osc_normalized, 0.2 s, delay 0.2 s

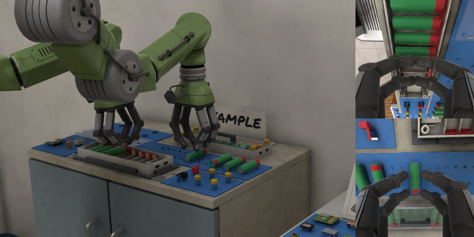R 513 -130 41, 0 0 -100, 1 100 0, 19, tips 18 -18 146, 18 18 146, -18 17 146, -18 -17 146. L 402 -2 39, 0 -17 -99, 100 -1 0, 0, tips 18 8 130, 18 -5 130, -18 -7 130, -18 6 130. Base. Camera -505 -939 427, 74 63 -24, 64 -77 -4

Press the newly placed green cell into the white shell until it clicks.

[-0.001, 0.000, -0.042, 0.001, 0.002, -0.014, 0.70, 0.000, 0.000, 0.000, 0.000, 0.000, 0.000, 0.000, 0.000, 0.000, 0.000, 0.000, 0.000, 0.006, -0.002, -0.036, 0.000, 0.000, 0.000, 1.00, 0.000, 0.000, 0.000, 0.000, 0.000, 0.000, 0.000, 0.000, 0.000, 0.000, 0.000, 0.000, 0.000, 0.000, 0.000]
